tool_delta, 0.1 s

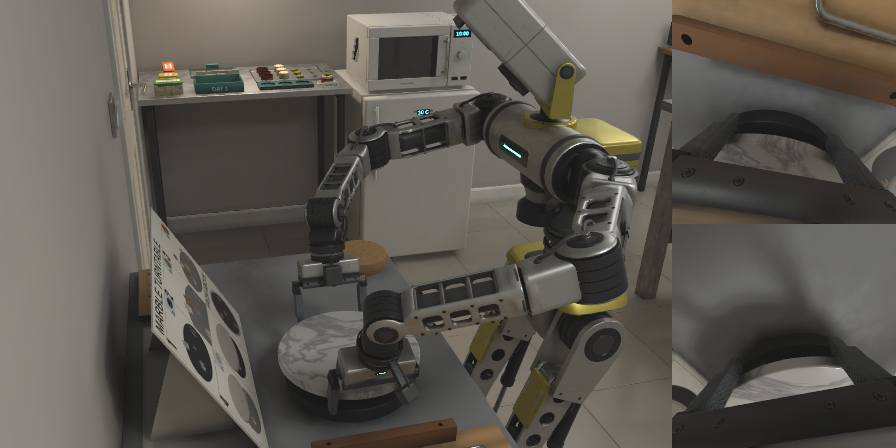R -4 733 1127, 8 95 -30, 97 0 25, 110. L 56 733 896, -7 95 30, -97 1 -25, 110. Base. Camera 788, 0 42 91, 100 0 0

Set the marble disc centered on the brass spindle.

R488501502501496501500 L486500503500497502500 B500500500
